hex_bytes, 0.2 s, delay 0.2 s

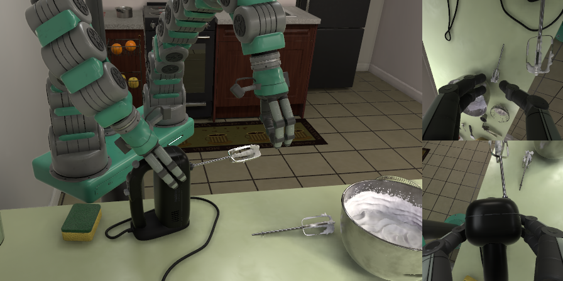R -78 462 732, 49 84 24, 44 0 -90, 72, tips 0 -44 145, 12 44 147, -12 45 146. L 152 383 737, 22 94 -27, -24 32 92, 22, tips 0 20 146, 12 -19 147, -12 -19 146. Camera 612, 1 47 88, 100 -3 0

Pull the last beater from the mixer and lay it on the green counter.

7FF8007FF8008008008B98008008008008008008008008008E18C47AB8C4816786D3D800800800800800800800800800
